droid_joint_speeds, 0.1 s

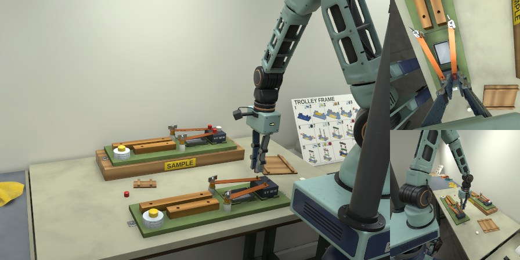R joints -41 22 -32 132 24 31 80, 374 76 109, 1 1 -100, 100 0 1, 14. Torso joints 374. Base. Camera -541 730 627, 85 -40 -35, -41 -91 4

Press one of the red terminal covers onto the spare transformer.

[0.00, 0.01, 0.00, -0.01, 0.01, 0.01, -0.01, 0.94, 0.000, 0.000, 0.000, 0.00]
